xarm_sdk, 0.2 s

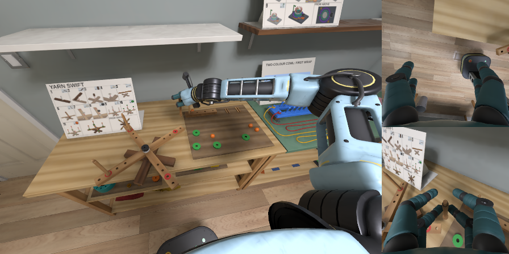R 634 -144 243, 76 35 -55, 42 -91 1, 26, tips 19 -21 131, 19 21 131, -19 11 132, -19 -12 132. L 430 517 282, 0 0 -100, 0 -100 0, 112, tips 19 66 131, 19 -66 131, -19 -66 131, -19 66 131. Base. Head -19 46. Camera 129 -25 592, 65 -23 -73, -33 -94 0
right.set_servo_cartesian([634.4, -144.1, 243.0, 179.3, -57.0, 25.2])
right.set_gripper_position(198)
right.move_thumb(18.6, -21.3, 131.1)
right.move_index(18.6, 21.0, 131.1)
right.move_middle(-18.6, 11.4, 132.2)
right.move_ring(-18.6, -11.5, 132.2)
left.set_servo_cartesian([430.1, 517.0, 282.2, 179.9, 0.2, 0.0])
left.set_gripper_position(850)
left.move_thumb(18.6, 66.1, 131.0)
left.move_index(18.6, -66.1, 131.0)
left.move_middle(-18.6, -66.1, 131.0)
left.move_ring(-18.6, 66.1, 131.0)
base.move(0.0, 0.0, 0.0)
head.move(-19.4, 46.5)

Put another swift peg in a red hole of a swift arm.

right.set_servo_cartesian([600.4, -101.6, 233.8, 179.9, -57.3, 30.2])
right.move_index(18.6, 20.9, 131.1)
right.move_middle(-18.6, -1.7, 126.8)
right.move_ring(-18.6, 1.5, 126.8)
left.set_servo_cartesian([430.3, 516.8, 282.3, 180.0, 0.1, 0.0])
base.move(0.0, -0.1, 0.0)
